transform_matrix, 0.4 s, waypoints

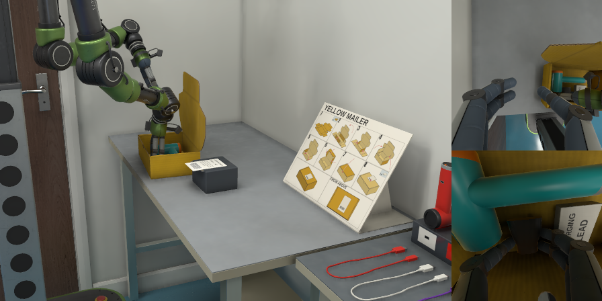R 368 76 822, -17 2 -99, -13 -99 0, 36, tips 0 -27 145, 12 28 147, -12 25 146. L 444 277 1036, 34 -11 -94, -15 -99 6, 34, tips 0 26 146, 12 -25 147, -12 -25 146. Base. Camera -164 -1618 1429, 41 86 -31, 90 -43 0
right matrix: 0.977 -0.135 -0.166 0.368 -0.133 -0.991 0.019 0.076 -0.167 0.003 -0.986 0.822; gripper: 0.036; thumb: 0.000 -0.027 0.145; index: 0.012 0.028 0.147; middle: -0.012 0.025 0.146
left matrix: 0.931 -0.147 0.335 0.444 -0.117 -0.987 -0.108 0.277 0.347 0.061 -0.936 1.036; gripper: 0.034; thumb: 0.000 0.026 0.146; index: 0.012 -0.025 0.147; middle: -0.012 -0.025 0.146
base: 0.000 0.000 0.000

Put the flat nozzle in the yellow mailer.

right matrix: 0.977 -0.135 -0.167 0.368 -0.133 -0.991 0.021 0.077 -0.169 0.002 -0.986 0.822; gripper: 0.039; thumb: 0.000 -0.029 0.145; index: 0.012 0.030 0.147; middle: -0.012 0.027 0.146
left matrix: 0.929 -0.146 0.341 0.445 -0.116 -0.987 -0.107 0.276 0.352 0.059 -0.934 1.036; middle: -0.012 -0.025 0.147
